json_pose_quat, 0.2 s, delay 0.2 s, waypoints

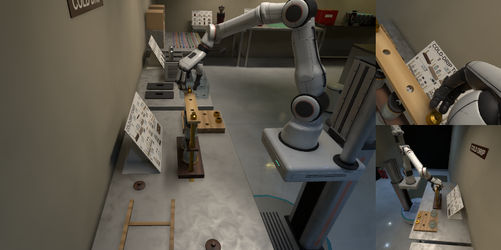R 528 -317 355, 0 -2 -100, 90 43 0, 36, tips 21 38 177, 34 95 178, 9 96 178, -14 57 94, -31 55 84. Base. Camera 622 829 840, -7 -85 -53, -100 6 3
{"arm": {"position": [0.528, -0.317, 0.355], "rotation": [0.007, 0.533, 0.846, -0.007], "gripper": 0.036, "thumb": [0.021, 0.038, 0.177], "index": [0.034, 0.095, 0.178], "middle": [0.009, 0.096, 0.178], "ring": [-0.014, 0.057, 0.094], "little": [-0.031, 0.055, 0.084]}, "base": [0.000, 0.000, 0.000]}

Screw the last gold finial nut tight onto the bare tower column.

{"arm": {"position": [0.529, -0.319, 0.355], "rotation": [0.004, 0.327, 0.945, -0.002], "gripper": 0.029, "thumb": [0.021, 0.039, 0.177], "index": [0.034, 0.093, 0.178], "middle": [0.009, 0.094, 0.178], "ring": [-0.013, 0.057, 0.094], "little": [-0.030, 0.056, 0.083]}}
